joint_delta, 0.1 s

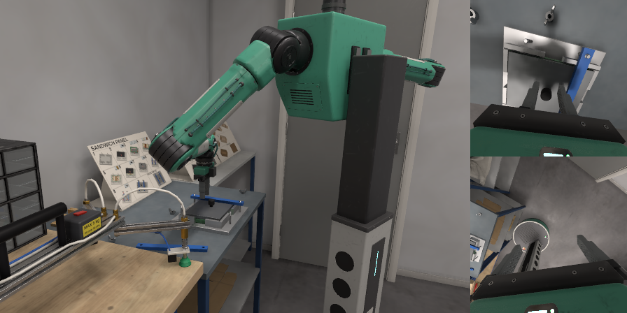R joints 110 111 -97 137 -86 104 -133, 285 -488 462, -1 0 -100, -35 -94 0, 110. L joints 20 45 -55 110 -138 85 85, 418 236 97, -1 0 -100, 54 -84 0, 37. Torso joints 919. Base. Camera -576 971 550, 72 -65 -24, -67 -75 2

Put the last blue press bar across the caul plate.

R500499499498499499499500 L457574526535519461506500 B500500500
